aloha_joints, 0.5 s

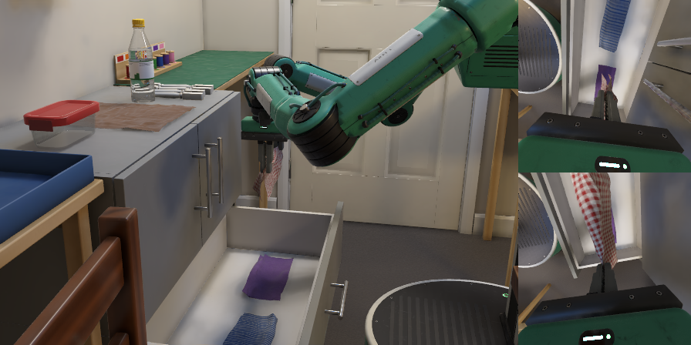R joints 26 16 -31 98 28 -112 125, 555 -162 682, 0 0 -100, 100 0 0, 3. L joints 50 18 -69 92 52 -96 -25, 547 32 680, -1 0 -100, 100 1 -1, 4. Torso joints 547. Base. Camera 249 1363 1127, 22 -92 -32, -97 -23 0
[0.873, 0.319, -1.206, 1.600, 0.915, -1.676, -0.441, 0.03, 0.462, 0.283, -0.536, 1.716, 0.493, -1.954, 2.176, 0.02, 0.547, 0.000, 0.000, 0.000]

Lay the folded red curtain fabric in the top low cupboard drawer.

[0.879, 0.320, -1.201, 1.607, 0.921, -1.688, -0.438, 0.00, 0.468, 0.285, -0.533, 1.727, 0.498, -1.968, 2.180, 0.04, 0.495, 0.000, 0.000, 0.000]
